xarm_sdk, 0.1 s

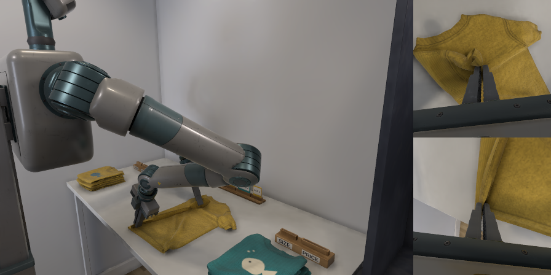R 301 32 29, -1 50 -87, 0 -87 -50, 5. L 580 -14 37, 0 -42 -91, -42 -83 38, 6. Base. Camera -114 -859 582, 64 73 -22, 75 -66 -2
right.set_servo_cartesian([300.6, 32.3, 29.4, -149.9, 0.3, 0.2])
right.set_gripper_position(32)
left.set_servo_cartesian([580.3, -14.4, 36.6, 157.4, -10.2, -22.7])
left.set_gripper_position(38)
base.move(0.0, 0.0, 0.0)

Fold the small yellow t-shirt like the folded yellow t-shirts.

right.set_servo_cartesian([300.7, 33.0, 27.7, -149.9, 0.2, 0.2])
right.set_gripper_position(41)
left.set_servo_cartesian([580.3, -11.1, 33.7, 157.4, -10.2, -22.7])
left.set_gripper_position(46)
base.move(0.0, 0.1, 0.0)
